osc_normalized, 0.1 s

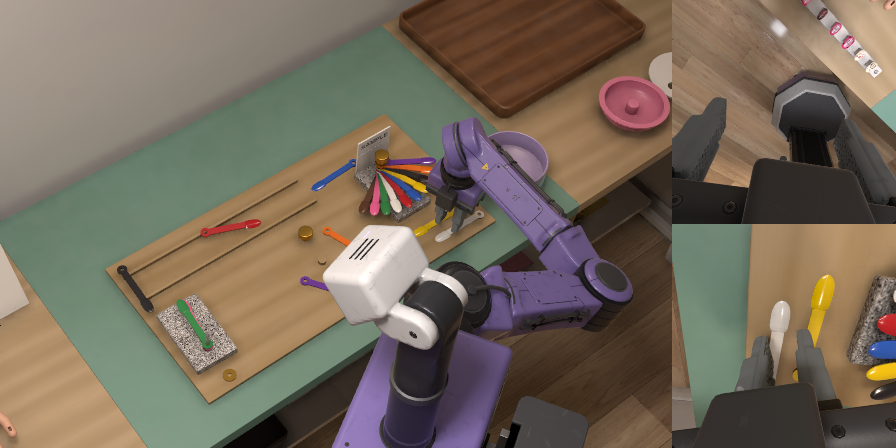R 150 -618 42, 1 1 -100, 98 -21 0, 23. L 520 266 326, 0 0 -100, 0 -100 0, 94. Base. Camera -48 624 1655, 19 -57 -80, -93 -37 4

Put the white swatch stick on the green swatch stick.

[-0.037, -0.037, -0.012, 0.001, 0.004, -0.106, 0.51, 0.000, 0.000, 0.000, 0.000, 0.000, 0.000, -1.00, 0.000, 0.000, 0.000]
